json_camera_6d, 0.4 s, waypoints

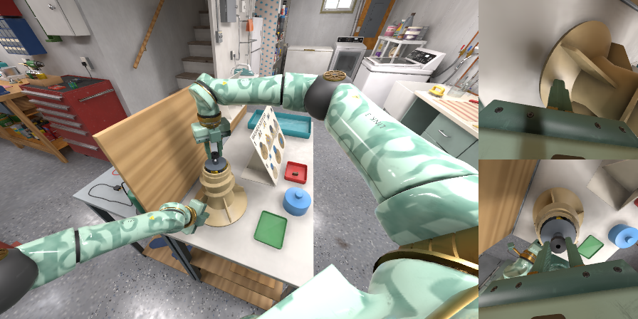R -87 -20 560, 0 75 66, 91 -27 31, 29. L -138 230 658, 29 28 91, 40 -90 15, 0. Base. Head -26 41. Camera 1454, 0 -76 -65
{"right": {"position": [-0.087, -0.020, 0.560], "rotation": [-0.417, -0.598, 0.685, 0.909, -0.274, 0.314], "gripper": 0.029}, "left": {"position": [-0.138, 0.230, 0.658], "rotation": [-0.866, -0.326, 0.379, 0.404, -0.903, 0.149], "gripper": 0.000}, "base": [0.000, 0.000, 0.000], "head": [-0.461, 0.712]}

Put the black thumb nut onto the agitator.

{"right": {"position": [-0.087, -0.012, 0.567], "rotation": [-0.417, -0.598, 0.685, 0.909, -0.274, 0.314], "gripper": 0.000}, "left": {"position": [-0.138, 0.231, 0.659], "rotation": [-0.866, -0.325, 0.380, 0.405, -0.902, 0.152], "gripper": 0.001}, "base": [0.000, 0.000, 0.000], "head": [-0.460, 0.712]}
